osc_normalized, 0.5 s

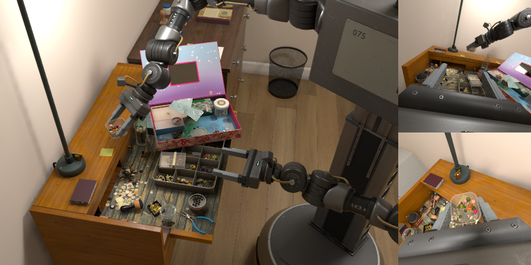R 582 -559 956, 74 -14 -65, -19 -98 -1, 58. L 448 -219 960, 48 -88 -4, -88 -48 0, 80. Camera 1059 330 1848, -50 -53 -69, -73 69 0

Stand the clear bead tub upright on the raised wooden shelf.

[0.175, -0.521, -0.128, 0.006, -0.007, -0.334, 0.05, 0.000, 0.000, 0.000, 0.000, 0.000, 0.000, -0.46]
